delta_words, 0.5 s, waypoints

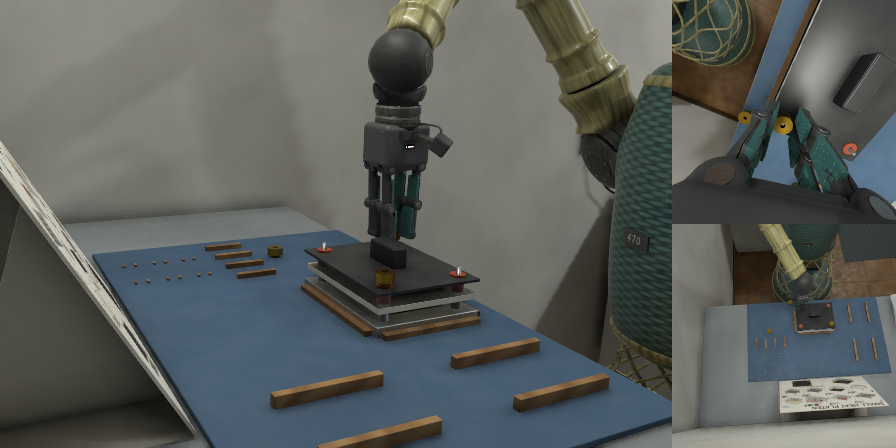R 89 250 996, 0 100 1, -81 1 -59, 24. Base. Camera 342, 1 24 97, 100 -3 0

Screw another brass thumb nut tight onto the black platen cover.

R right 1 down 1 cw 51 close 12 B500500500
